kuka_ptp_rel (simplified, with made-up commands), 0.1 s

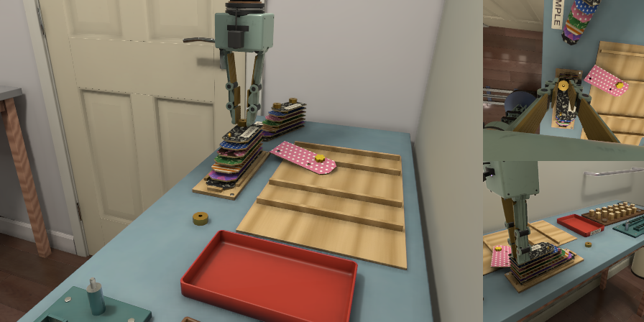R joints -54 37 98 0 45 146, 496 633 1028, 0 -1 -100, 100 -3 0, 26. Torso joints 145. Camera 808 -215 1302, -32 86 -41, 94 35 1

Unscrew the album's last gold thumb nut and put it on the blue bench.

PTP_REL {A1 0.12, A2 -0.13, A3 0.26, A4 0.42, A5 -0.43, A6 -8.91}
GRIP(17.0)
